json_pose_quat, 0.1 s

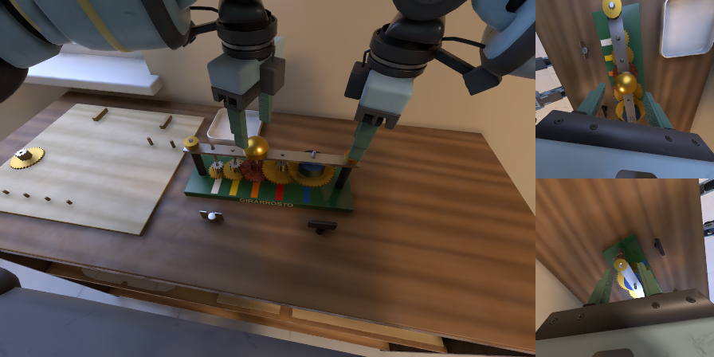R 504 -92 952, -1 1 -100, -97 24 1, 44. L 503 82 960, 0 0 -100, 94 -34 0, 66. Base. Head 9 52. Camera 219 12 1196, 60 10 -79, 16 -99 0
{"right": {"position": [0.504, -0.092, 0.952], "rotation": [0.001, 0.616, -0.788, -0.006], "gripper": 0.044}, "left": {"position": [0.503, 0.082, 0.960], "rotation": [0.001, 0.818, 0.575, -0.002], "gripper": 0.066}, "base": [0.000, 0.000, 0.000], "head": [0.164, 0.915]}

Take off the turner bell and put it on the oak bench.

{"right": {"position": [0.512, -0.095, 0.947], "rotation": [-0.004, 0.526, -0.850, -0.003]}, "left": {"position": [0.504, 0.082, 0.958], "rotation": [0.001, 0.818, 0.575, -0.003]}, "head": [0.161, 0.915]}
